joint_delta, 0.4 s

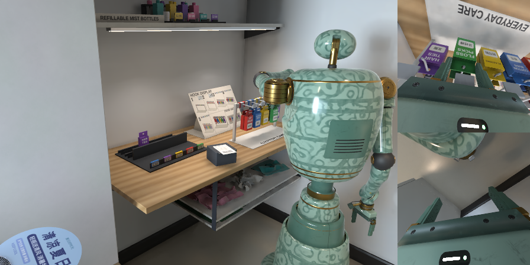R joints -18 -1 17 60 22 -42 66, 87 -311 467, 0 0 -100, 98 18 0, 110. L joints 96 0 -92 54 107 -107 126, 622 41 1007, 24 19 -95, -61 79 0, 54. Torso joints 340. Base. Camera -1255 706 1500, 94 -9 -33, -9 -100 1

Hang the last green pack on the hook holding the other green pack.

L495497503473487511473490 B500500500
